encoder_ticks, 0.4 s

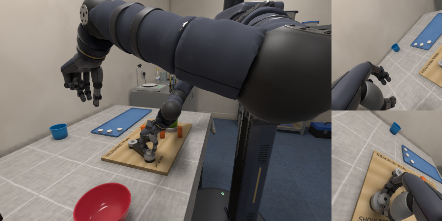R joints 31 -5 -79 90 -5 -115 109, 382 76 800, 0 1 -100, 80 -60 -1, 22, tips 14 29 124, 24 65 125, 6 65 125, -10 42 56, -22 42 51. L joints 53 66 -42 115 80 -63 2, 520 241 1075, 10 -9 -99, -76 64 -14, 35, tips 15 -21 125, 24 -72 126, 6 -72 126, -10 -40 66, -21 -39 60. Torso joints 741. Base. Camera 320 685 1185, -2 -95 -32, -100 2 -2
2397,1996,1151,3071,1986,742,3291,22,14,29,124,24,65,125,6,65,125,-10,42,56,-22,42,51,2646,2794,1569,3360,2960,1333,2076,35,15,-21,125,24,-72,126,6,-72,126,-10,-40,66,-21,-39,60,741,0,0,2048

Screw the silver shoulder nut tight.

2427,2021,1114,3099,2021,770,3269,21,13,28,124,24,66,125,6,67,125,-10,42,56,-21,41,51,2645,2793,1568,3360,2958,1333,2076,35,15,-21,125,24,-72,126,6,-72,125,-10,-41,65,-21,-39,60,741,0,0,2048
